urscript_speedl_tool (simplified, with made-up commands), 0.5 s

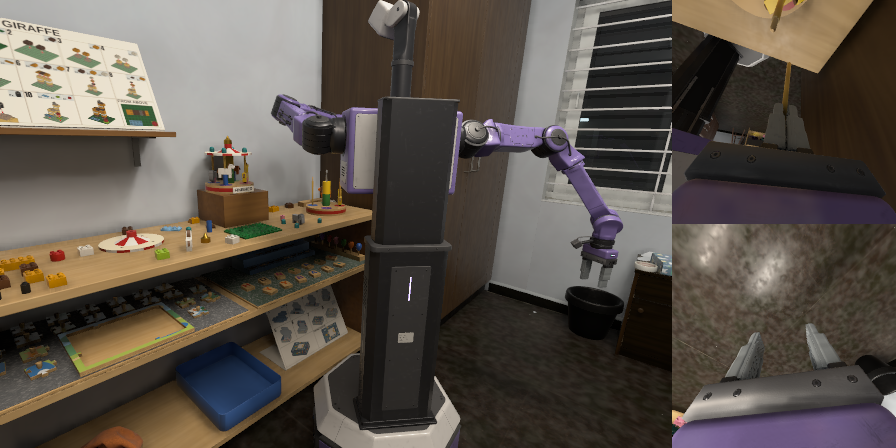R 922 469 1146, 0 100 0, -20 0 98, 60. L 101 132 1561, 41 87 -27, 54 0 84, 6. Base. Camera 1120, 1 24 97, 100 -3 0

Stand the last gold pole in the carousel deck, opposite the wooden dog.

right: speedl(in_tool([-0.002, 0.004, 0.000, 0.00, 0.00, 0.00]), a=5)
right: rq_move(92)
left: speedl(in_tool([0.002, -0.001, -0.001, 0.00, 0.00, 0.00]), a=5)
left: rq_move(254)
set_base([0.000, 0.000, 0.476])
